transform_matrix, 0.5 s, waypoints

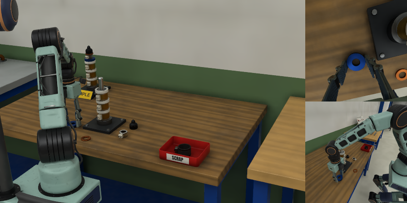R 493 295 24, 0 0 -100, -2 -100 0, 55. Base. Camera -905 -821 818, 82 42 -38, 44 -90 -4
matrix: 1.000 -0.025 -0.002 0.493 -0.025 -1.000 -0.003 0.295 -0.002 0.003 -1.000 0.024; gripper: 0.055
base: 0.000 0.000 0.000

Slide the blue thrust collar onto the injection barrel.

matrix: 1.000 -0.025 -0.001 0.493 -0.025 -1.000 -0.002 0.294 -0.001 0.002 -1.000 0.060; gripper: 0.049
